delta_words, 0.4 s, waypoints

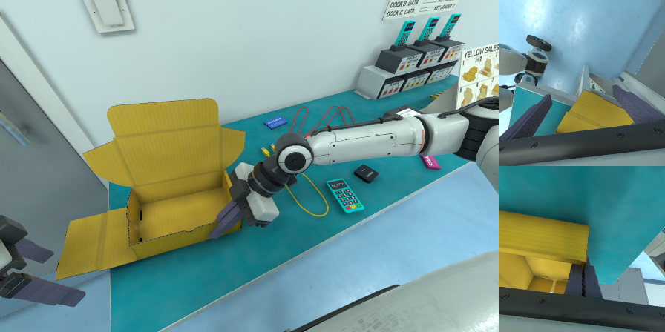R -81 447 222, -61 76 -20, 35 3 -94, 3. L -371 431 122, 10 99 4, -83 6 55, 128. Base. Head -20 46. Camera 486, 0 72 69, 100 0 0

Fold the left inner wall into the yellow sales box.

R right 2 down 2 tipnear 1 tipleft 3 close 2 L right 9 down 19 away 4 tipaway 0 B500500500
